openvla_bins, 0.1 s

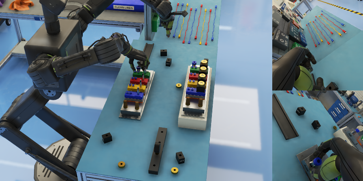R 14 -113 1876, 5 79 62, 95 -23 21, 30, tips 15 24 124, 24 69 125, 6 70 125, -10 41 65, -21 40 59. L 183 -315 1996, 4 77 64, -23 63 -74, 24, tips 17 -20 106, 16 -74 107, 7 -44 74, -10 -40 66, -21 -39 60. Base. Camera 1122, -3 -79 -62

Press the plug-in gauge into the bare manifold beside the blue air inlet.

128 125 125 128 128 128 98 128 126 128 128 130 128 128 130 128 128 127 129 128 128 128 128 128 128 128 128 128 64 128 128 128 128 128 128 128 128 128 128 128 128 128 128 128 128 128 128
